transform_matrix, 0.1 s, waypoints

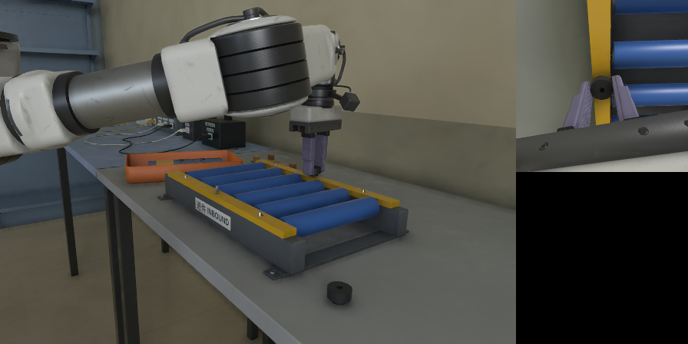R 780 40 876, 0 -1 -100, -94 -33 1, 27. Base. Camera 342 -560 1043, 45 86 -24, 89 -46 2
matrix: 0.328 -0.945 -0.004 0.780 -0.945 -0.327 -0.009 0.040 0.007 0.006 -1.000 0.876; gripper: 0.027
base: 0.000 0.000 0.000

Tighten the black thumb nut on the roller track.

matrix: -0.160 -0.987 -0.001 0.781 -0.987 0.160 -0.011 0.040 0.011 -0.001 -1.000 0.875; gripper: 0.022
base: 0.000 0.000 0.001
